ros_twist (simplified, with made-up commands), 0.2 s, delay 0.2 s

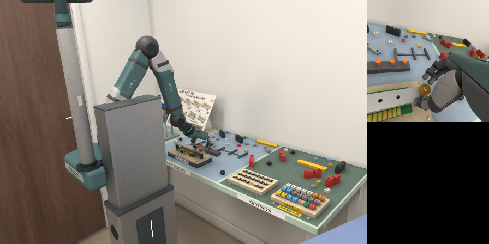R -20 -437 954, 27 -22 -94, -63 -77 0, 41, tips 15 18 124, 25 74 125, 5 74 125. Base. Camera -988 506 1518, 72 -62 -30, -66 -74 -6

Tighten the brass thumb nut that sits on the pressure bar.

twist: {linear: {x: 0.000, y: 0.002, z: -0.001}, angular: {x: 0.02, y: 0.01, z: 0.05}}
gripper: {position: 0.036}
thumb: {thumb_x: 0.000, thumb_y: 0.000, thumb_z: 0.000}
index: {index_x: 0.000, index_y: -0.008, index_z: 0.000}
middle: {middle_x: 0.000, middle_y: 0.000, middle_z: 0.000}
cmd_vel: {linear: {x: 0.000, y: 0.000}, angular: {z: 0.00}}
